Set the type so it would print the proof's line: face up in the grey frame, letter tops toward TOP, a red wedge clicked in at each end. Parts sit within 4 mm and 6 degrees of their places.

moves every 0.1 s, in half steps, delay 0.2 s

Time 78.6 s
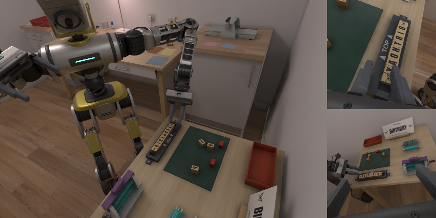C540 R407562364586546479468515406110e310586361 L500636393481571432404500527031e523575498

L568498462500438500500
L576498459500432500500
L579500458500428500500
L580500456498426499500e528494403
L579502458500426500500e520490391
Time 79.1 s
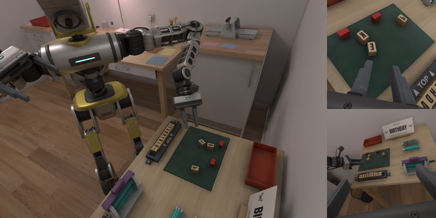C540 R407562364586546479468515406110e310586361 L520636381526571434407500463031e529575482

L576504459500428500500e512492390
L569510466500434500500e501500396
L553518473500448500500
L533524484500464500500
L517516492
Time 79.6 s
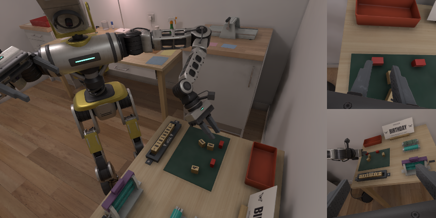C540 R407562363586546479468515406110e310586361 L539638371559570461445500416031e531574456

L504504500500496500500
hold
hold
L500514500
L500526500
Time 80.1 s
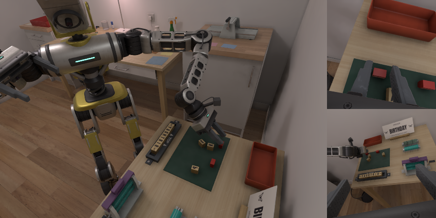C540 R407562364586546479468515406110e310586361 L541640370562570466452500412031e531575452

L500526500
L500518500
L500510500
hold
hold
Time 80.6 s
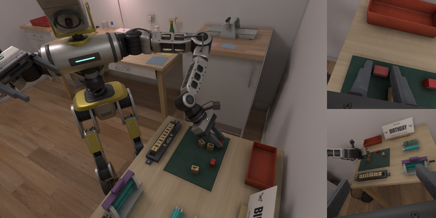C540 R407562364586546479468515406110e310586361 L541645370562570465452500413031e531577451

L498500499500500500469
hold
L500500500
hold
hold
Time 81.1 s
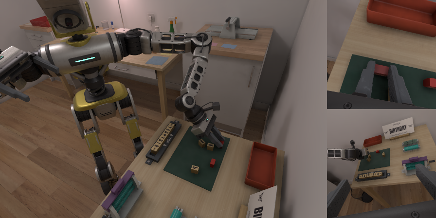C540 R407562364586546479468515406110e310586361 L541645370562570465452500413023e531577451

hold
L500474500
L497450501500502500500
L485450509503514499500
L471466518503528499500
L454480531503546499500
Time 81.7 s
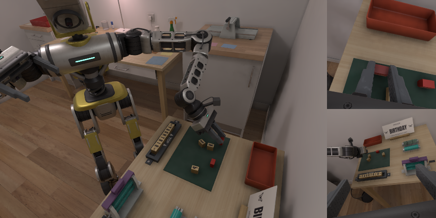C540 R407562363586546479468515406110e310586361 L540637371561571463448501415023e531575455

L439492541503562497500
L428496546502570494500
L425498548502572494500
L424500550504572495500
L424502550504572495500
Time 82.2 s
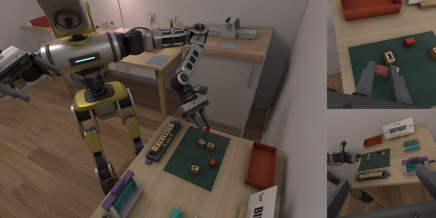C540 R407562364586546479468515406110e310586361 L523634382535570438411506455023e529575480

L427502549502572496500e460504588
L429502548500570496500
L435502546498564495500
Re500500500 L441502542498560495500e480468533
L448506536498552495500e490460513
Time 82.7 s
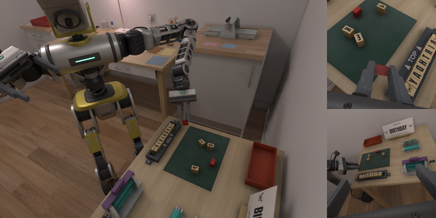C540 R407562364586546479468515406110e310586361 L504635395495570429402511518023e520575502

L457514529500542496500e497472501
L472516521499530497500
L487510510
hold
hold
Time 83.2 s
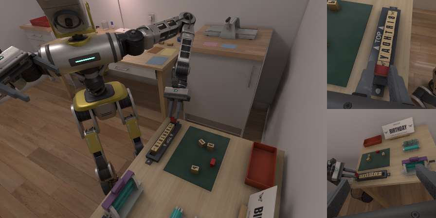C540 R407562363586546479468515406110e310586361 L494637402474570433413514548023e519569504

hold
L500512500500502500500
L500524500
L498520499
L497510497
L497506497
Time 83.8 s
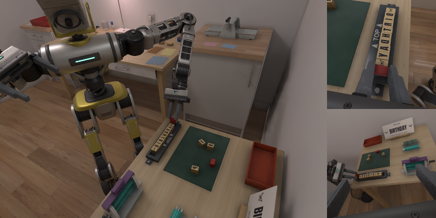C540 R407562364586546479468515406110e310586361 L494640402473570433414514549023e520569502

L499506497
L497506501
L497504503502500501500
L501506503508500512500
L504508500513500521500
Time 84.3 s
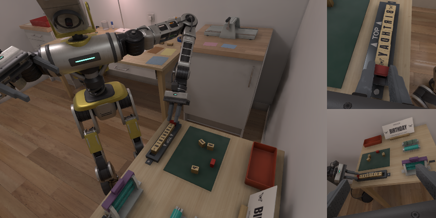C540 R407562364586546479468515406110e310586361 L493642402473570433414514549023e521570501

L503510499510500517500
L501508498503500508500
L500506500501500503500
hold
hold
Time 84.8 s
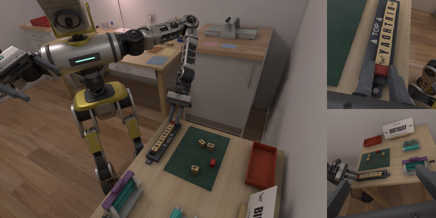C540 R407562364586546479468515406110e310586361 L494644401466571438413501549023e522571498

hold
L499504502
L499510502
L499516502
L499522502502500501500
L499524502
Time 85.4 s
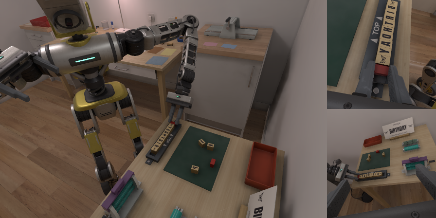C540 R407562364586546479468515406110e310586361 L494645401465570438413501549023e522571498

hold
hold
L499512502
L499504502
L497500501
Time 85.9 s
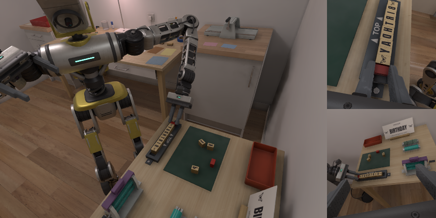C540 R407562364586546479468515406110e310586361 L494645401465569437413501549023e522571498

L497498501
hold
hold
L500500500500500500500
hold
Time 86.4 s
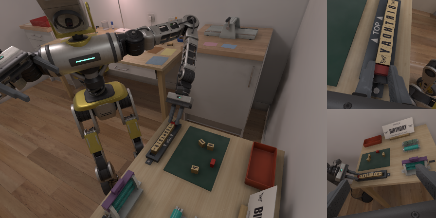C540 R408562363586546479468515406110e310586361 L494645401466570438413501549023e522571498

hold
hold
L500500500500500500510
L500500500500500500508
hold
hold
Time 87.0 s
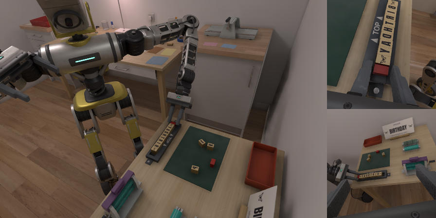C540 R407562364586546479468515406110e310586361 L494645401465570438413501549031e522571498

L500492500
L499476502502500501500
L504464495502494501500
L513464479500482500500
L524472465500470500500
L530484454500462500500
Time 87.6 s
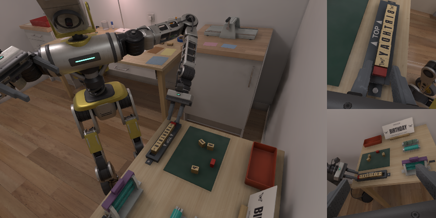C540 R407562364586546479468515406110e310586361 L495639400468571437411500546031e521570500

L533492449500458500500
L534496445500456500500
L540498443500450500500
L544498438498446499500
L549498432498442499500
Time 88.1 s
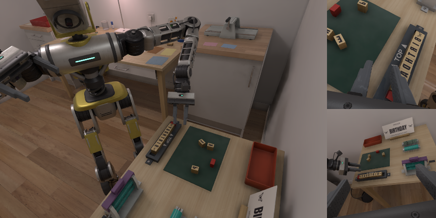C540 R407562364586546479468515406110e310586361 L504636386496571430400500506031e526574490

L556498424498434499500
L559500419498426499500
L560502417498424499500e506534363
L557504418498426499500e492528360
L556504420498428499500e478526362
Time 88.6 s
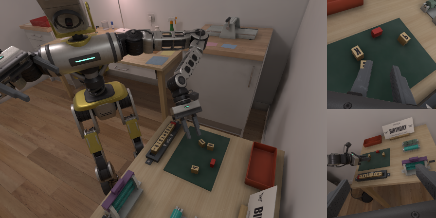C540 R407562364586546478468515406110e310586361 L519636365538570439415500447031e531583461

L549512432500436500500
L537522448500452500500
L522524468502468501500
L510516487
L503506499500496500500
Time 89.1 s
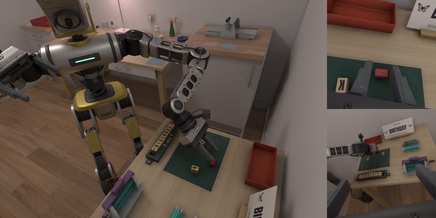C540 R407562363586546478468515406110e310586361 L530639349562569464450500414031e524589433

L501502503
hold
L500506500
L504518502
L504526502
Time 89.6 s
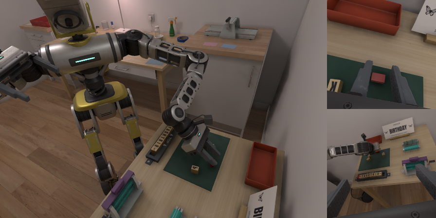C540 R407562363586546479468515406110e310586361 L531640348564569466453500412031e523590433

L502524501
L500514500
L500506500
hold
hold
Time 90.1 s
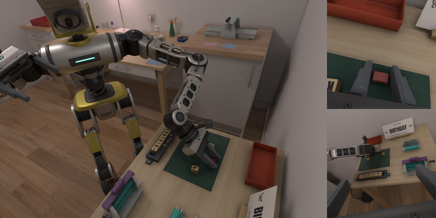C540 R407562364586546479468515406110e310586361 L531645348564569466453500412031e523592433

L500500500500500500469
hold
hold
hold
hold
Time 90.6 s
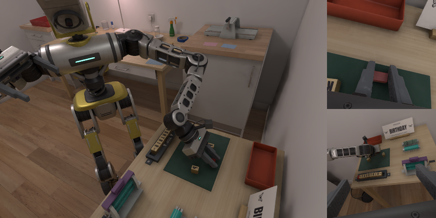C540 R407562364586546479468515406110e310586361 L531645348564569466453500412023e523592433

hold
L500474500
L497450501500502500500
L481450503501512498500
L463466506503528499500
L440482509503548497500
L420490514503562497500e518484545
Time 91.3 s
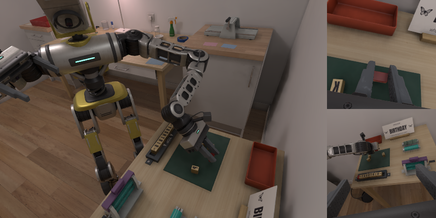C540 R407562363586546479468515406110e310586361 L527636349560569460444501417023e525588436

L408496517504570495500e518482549
L406498516504572495500e516484548
L403500517504574495500
L403500517502574496500
L403502519500574496500
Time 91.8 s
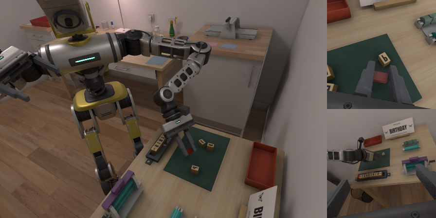C540 R407562364586546479468515406110e310586361 L503634354529569434406507467023e529584448

L404502520500574496500
L405502518501572494500e504484510
L412504519498568495500e501482498
L428512515499554497500
L451516512499538497500
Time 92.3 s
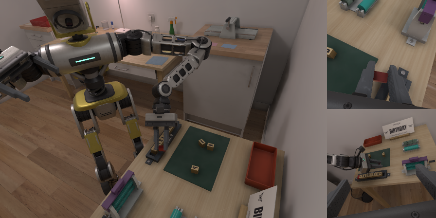C540 R407562364586546479468515406110e310586361 L477635359485569429406513532023e530581453

L475512507499520497500
L493504501
hold
hold
L500512500
L500524500
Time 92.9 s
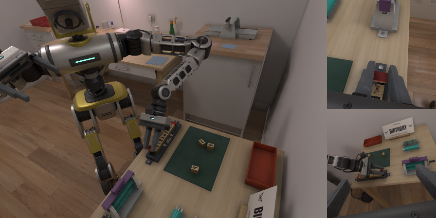C540 R407562364586546479468515406110e310586361 L471637361473569432414514548023e530581452

L502520501
L503510503
L503506503
L501506503
L499506502
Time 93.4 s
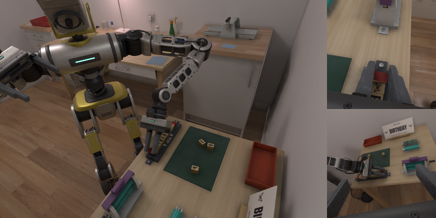C540 R407562364586546479468515406110e310586361 L471641361474568432414514548023e530583452

L497504503501500503500
L497506501508502512500
L501508498513502521500
L502510496510500517500
L501510498504498510500
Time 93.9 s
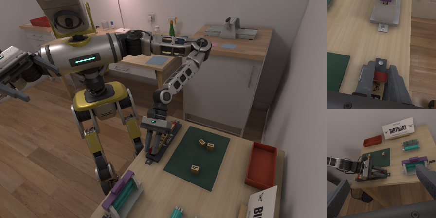C540 R408562364586546479468515406110e310586361 L471643361469569435413507549023e530582451

hold
hold
hold
L499506502
L499512502
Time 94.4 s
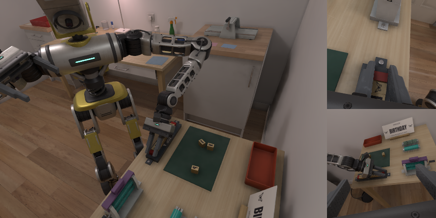C540 R407562363586546479468515406110e310586361 L471644361465569437413500549023e530582451

L499518502
L499524502
L499524502
hold
hold
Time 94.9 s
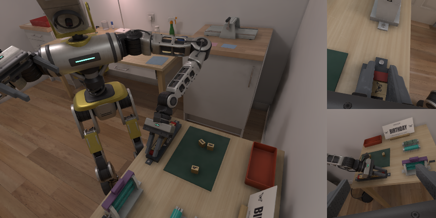C540 R407562364586546479468515406110e310586361 L471645360465568436413501549023e530583451

L499514502
L499506502
L499502502
L499498502
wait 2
L499498502502502501510
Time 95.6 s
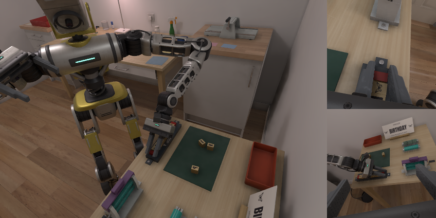C540 R407562363586546479468515406110e310586361 L471645360465569437413500549023e530583451

L499498502502502501508
hold
L500498500501500498500
L500498500
L500484500e502486501
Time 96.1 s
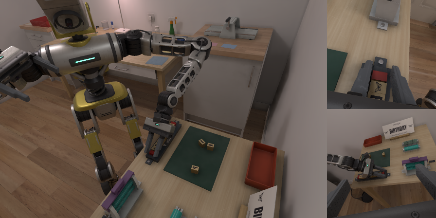C540 R407562364586546479468515406110e310586361 L471644361465569437413500549031e530582451

L504466502500500500504e502478505
L512444514e506468527
L521430526500500500535
L536426544
L547428559502500501500
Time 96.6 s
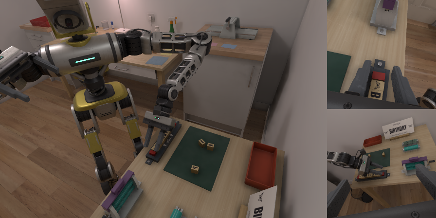C540 R407562363586546479468515406110e310586361 L474633364465570437413500549065e531576457

L553428568
L555428569
L555428569
L555428569501500498500
L554434567
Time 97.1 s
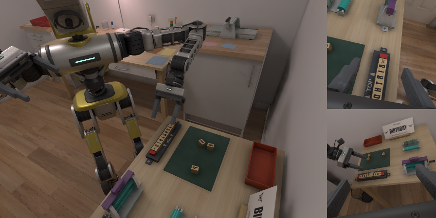C540 R407562364586546479468515406110e310586361 L488614381465570438413500549069e528573485

L551446563
L543468551
L530490537
L516500518
hold
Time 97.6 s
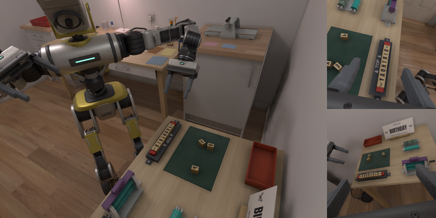C540 R407562364586546479468515406110e310586361 L500602396465570438413500549069e520577502

hold
L502500501502500501500
L502500501
hold
hold
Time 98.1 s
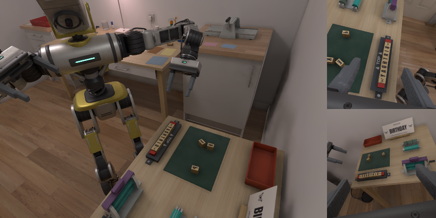C540 R407562364586546479468515406110e310586361 L501602397465571438413500549069e520577502

hold
hold
hold
hold
hold
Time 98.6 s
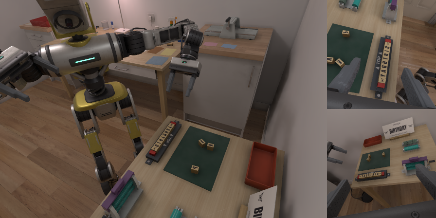C540 R407562364586546479468515406110e310586361 L500602397465571438413500549069e520577502

hold
hold
hold
hold
hold
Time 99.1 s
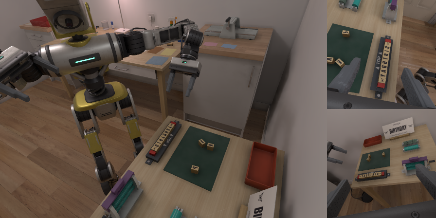C540 R407562364586546479468515406110e310586361 L500602397465571438413500549069e520577502

done
